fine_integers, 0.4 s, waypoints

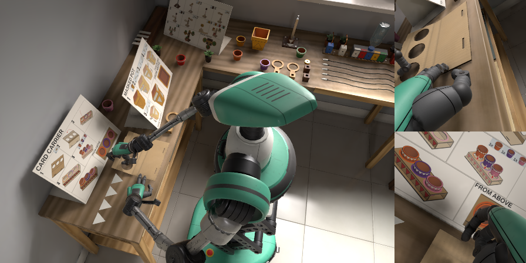R 605 -58 780, 23 19 -95, 97 1 24, 21, tips 18 22 107, 17 71 109, 6 45 63, -10 44 56, -22 42 51. L 436 76 743, 3 -4 -100, -29 96 -4, 47, tips 52 -87 76, 27 -142 99, 5 -155 100, -10 -38 59, -21 -38 55. Base. Camera 45 567 2153, 13 -54 -83, -97 -23 0
60542,-5840,77987,21318,22098,4708,2134,1796,2168,10746,1747,7124,10859,646,4480,6312,-978,4355,5624,-2229,4217,5112,43621,7632,74319,-4592,30814,-641,4651,5179,-8681,7584,2661,-14193,9871,469,-15471,9984,-989,-3787,5852,-2067,-3776,5453,0,0,0

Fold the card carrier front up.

60090,-5753,79533,20168,21374,6042,683,1377,3771,10077,2052,5245,9946,642,4483,6392,-991,4283,5694,-2201,4220,5104,43327,8241,72842,-4784,31038,726,3254,5179,-8679,7587,2389,-13250,10767,-205,-14658,10887,-1009,-3765,5864,-2014,-3716,5446,0,0,0
